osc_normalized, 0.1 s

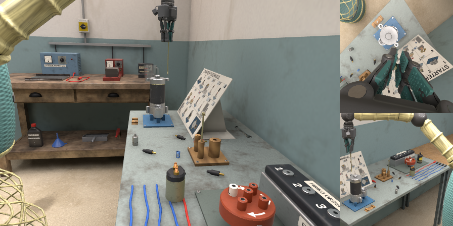R 864 -47 420, 0 -1 -100, 99 14 0, 9. Base. Camera 243 -1064 392, 52 81 -29, 85 -53 3

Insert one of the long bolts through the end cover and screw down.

[0.003, 0.010, -0.014, 0.005, -0.001, 0.000, 0.99, 0.000, 0.000, 0.000]
